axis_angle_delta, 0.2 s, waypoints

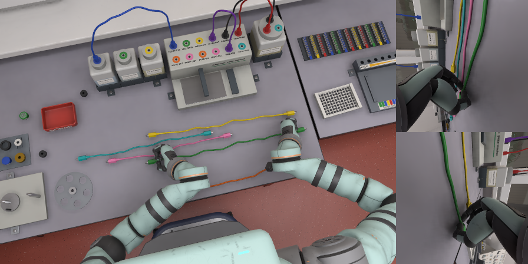R 401 -379 732, 1 -62 -79, 100 1 0, 0, tips 15 31 90, 16 47 91, 6 37 62. L 402 65 733, 0 62 -79, -100 0 0, 0, tips 15 -31 91, 15 -48 92, 5 -36 62. Base. Camera 188 -15 1801, 25 -6 -97, -22 -98 0

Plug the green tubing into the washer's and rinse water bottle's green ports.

right position: 0.1 0.1 0.9; rotation: -0.97 0.04 -0.22 0.1; thumb: 0.1 0.6 -0.3; index: 0.1 -0.7 -0.4; middle: 0.0 0.0 -0.3
left position: 0.0 -0.1 0.9; rotation: 0.22 0.97 -0.14 0.2; thumb: 0.1 -0.8 -0.4; index: 0.2 0.8 -0.4; middle: 0.0 0.0 -0.2
base: 0.0 0.0 0.0
